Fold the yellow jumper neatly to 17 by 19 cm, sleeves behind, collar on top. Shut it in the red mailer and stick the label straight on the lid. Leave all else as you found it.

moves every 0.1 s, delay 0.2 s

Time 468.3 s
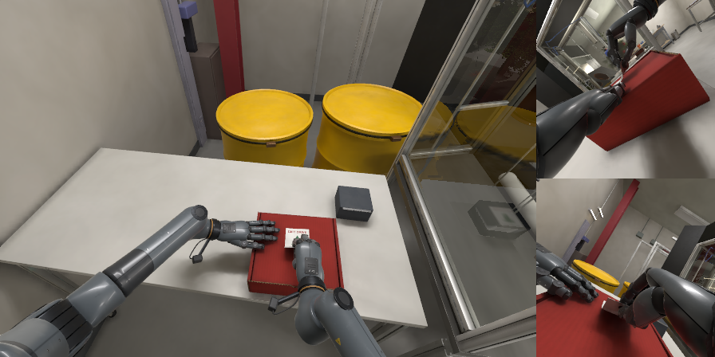C546 R519660336493576565515437576000t516541623i524552624m506555624r487547620e566623211 L483682352537592512408538490027t557397574i533358598m506347601r478356597e410612273 E507546

L506497501500500499500i500499498
L505498500i500498498
L505498500
L505498501500500499500
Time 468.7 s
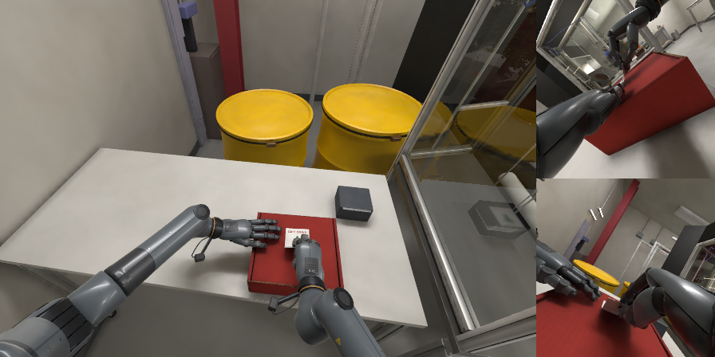C546 R518660336493576565515437576000t516541623i524552624m506555624r487547620e566623211 L485681353537592512408538490028t558397574i533358597m506348601r478356597e411612273 E507546

L506499501
L506500501500499499500
L506500500
L506499500500500499500
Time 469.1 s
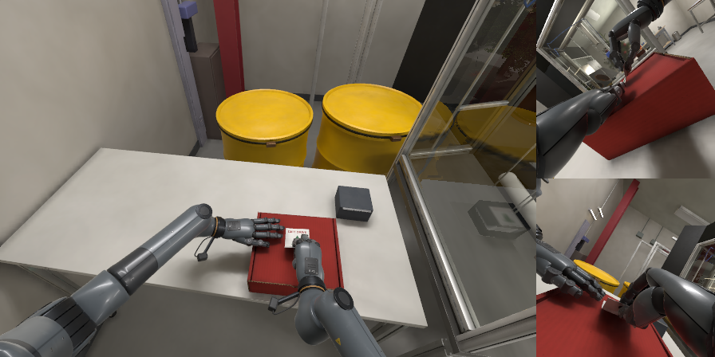C546 R519660336493576565515437576000t516541623i524552624m506555624r487547620e566623211 L487680353538592512409540489028t558397574i533357596m506348601r478356597e412613274 E507546

L506499500
L505500501
L505500501501500499500
Rt503511496i499491496m500494497 L506500501
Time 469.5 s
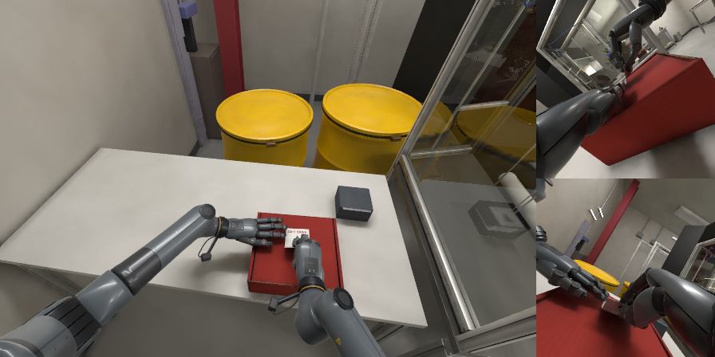C546 R519660336493576565515437576000t516541623i524552624m506555624r487547620e566623211 L490680353539591512409540489028t558397574i533357596m506348601r478356597e413613274 E507546

L506501500500500499500
L506501500
L506500501500500499500
L505500501
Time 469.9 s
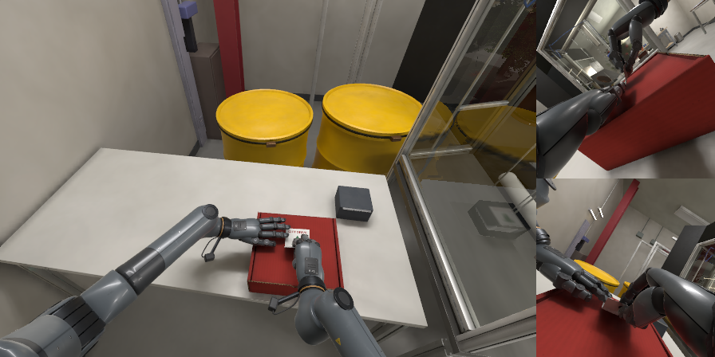C546 R519660336493576565515437576000t517541623i524552624m506554624r487547620e566623211 L492680353541591512410542490028t558397574i533357596m506348601r478356597e415614275 E507546

L505501501
L505502500
L505503500500500499500
L503504500
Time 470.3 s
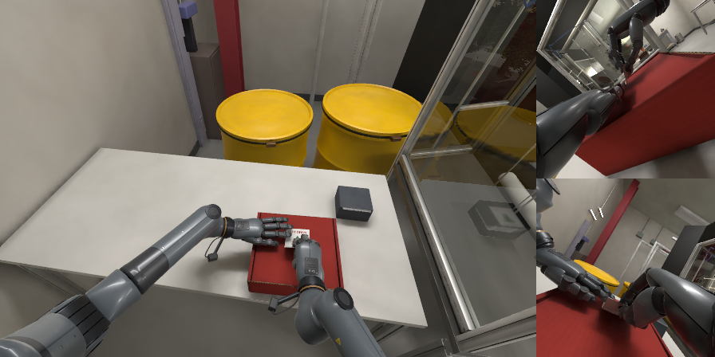C546 R519660336493576565515437576000t517541623i524552624m506554624r487547620e566623211 L495681354541590512410542490028t558397574i533357596m506348601r478356597e416614275 E507546

L501504500
L499503500
L500503500
L500503500
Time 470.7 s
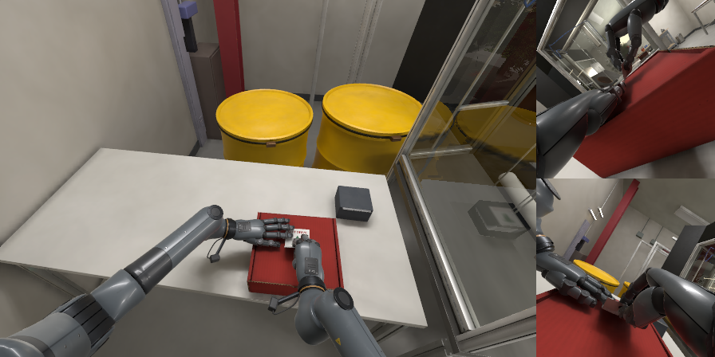C546 R518660336493576565515437576000t517541623i524552624m506554624r487547620e566623211 L495682354542590512410543490028t558397574i533357596m506348601r478356597e418615275 E507546

L500503500
L500503500
hold
L500502500t499500500i500499499m500500501
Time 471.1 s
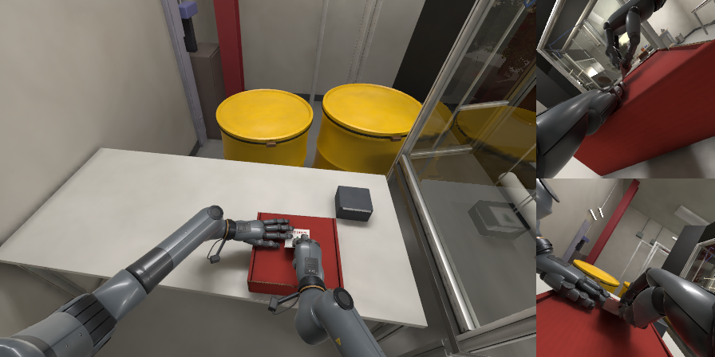C546 R518660336493576565515437576000t517541623i524552624m506554624r487547620e566623211 L495684354542590512410543490028t558397574i533357596m506347601r478356597e418615276 E507546

L500503500m500500501
L500504500t499499500i500499499
Lt502500500m500499499
L499504500t501500500
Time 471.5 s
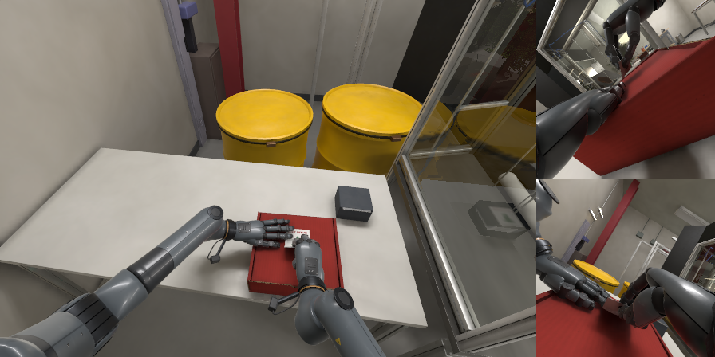C546 R519660336493576565515437576000t517541623i524552624m506554624r487547620e566623211 L495684354542590512410543490029t557396574i534356595m506346601r478356597e419615276 E507546

L500500501
Lt500501501m500500499
Lt500500501
hold
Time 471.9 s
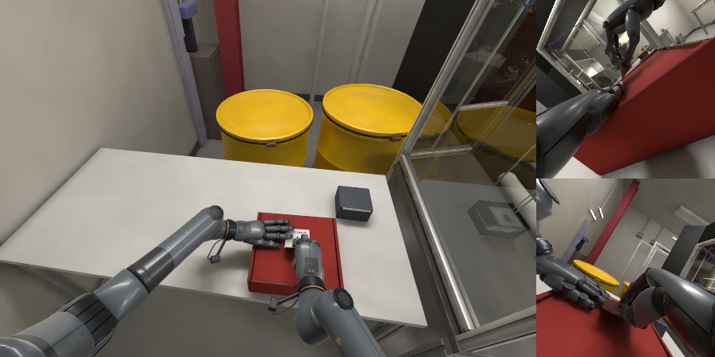C546 R518660336493576565515437576000t517541623i524552624m506554624r487547620e566623211 L495684354542590512410543490030t558397574i534355595m506346600r478356597e419615276 E507546

Lm500501501
Lt501500500m500500499
L499500499500500501500t499500500m500501500
L498498500501500503500
